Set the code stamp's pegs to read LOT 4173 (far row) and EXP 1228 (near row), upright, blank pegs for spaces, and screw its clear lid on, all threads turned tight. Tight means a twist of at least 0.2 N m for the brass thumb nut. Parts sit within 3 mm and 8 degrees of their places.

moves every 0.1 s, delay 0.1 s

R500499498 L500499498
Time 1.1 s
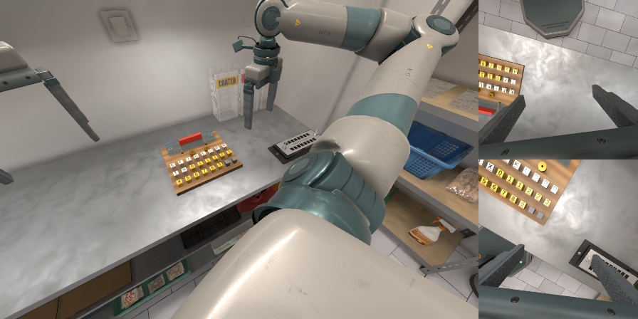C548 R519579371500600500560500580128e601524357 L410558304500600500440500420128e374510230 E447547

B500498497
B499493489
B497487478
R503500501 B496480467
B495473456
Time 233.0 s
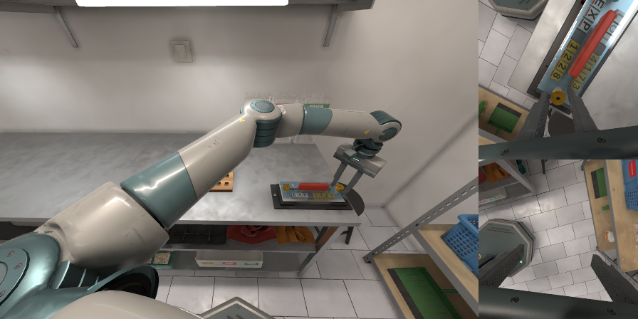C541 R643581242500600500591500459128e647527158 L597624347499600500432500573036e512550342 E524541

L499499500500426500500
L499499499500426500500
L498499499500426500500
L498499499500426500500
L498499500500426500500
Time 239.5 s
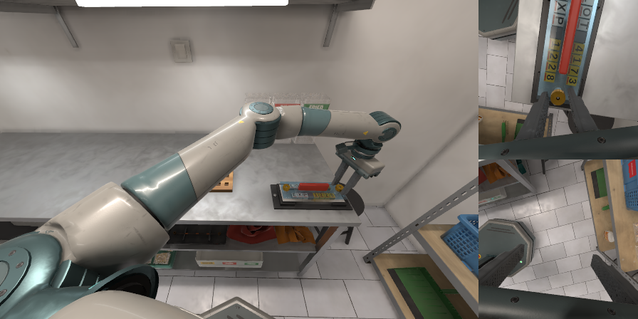C541 R643581242500600500591500459128e647527158 L597624347499600500462500592036e512551342 E524541

L499499500500437500500e502495497
L498499500500430500500
L498498500500427500500
L499498499500427500500
L499498499500426500500
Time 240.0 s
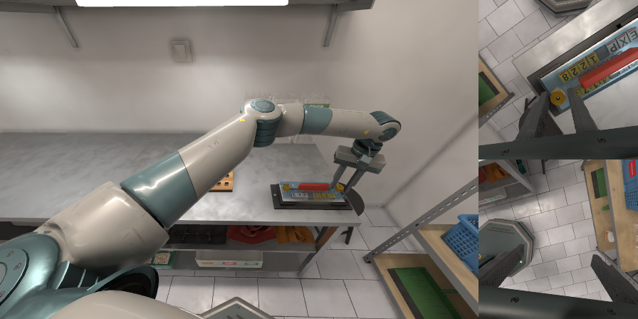C541 R643581242500600500591500459128e647527158 L597624348499600500403499523036e512549341 E524541

L499499499500426500500
L499499499501426500500
L498499499501426500500
L498499499500426500500
L498499500500426499500
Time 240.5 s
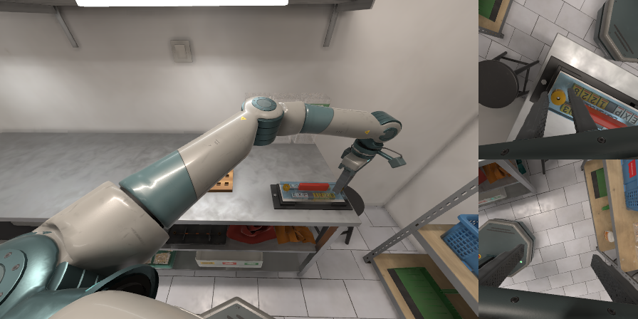C541 R643581242500600500591500459128e647527158 L597624347499600500431499428036e513548341 E524541

L499499500500426499500
L499498500500426500500
L499498499500426500500
L499499499500426500500
L499499499500426500500
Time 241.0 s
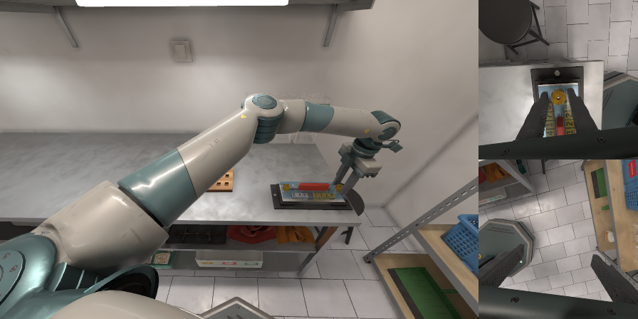C541 R643581242500600500591500459128e647527158 L597624347500600499528499404036e512546341 E524541

L498499500500426500500
L499499500500426500500
L498499500500426500500e504490496
L499499499500426500500
L499498499501426500500
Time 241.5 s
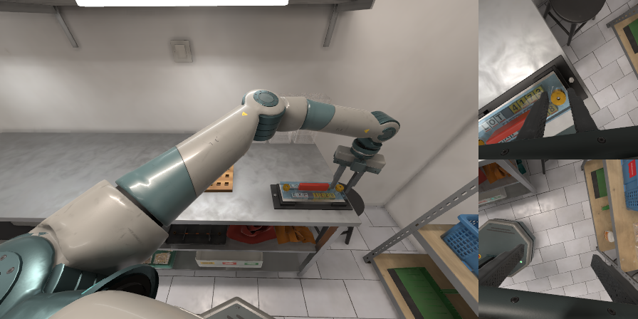C541 R643581242500600500591500459128e647527158 L597624347500600499597500475036e513543340 E524541

L498499499500426500500
L498499500500426500500
L498498500500425500500
L498499499500425500500
L499498499500432500500
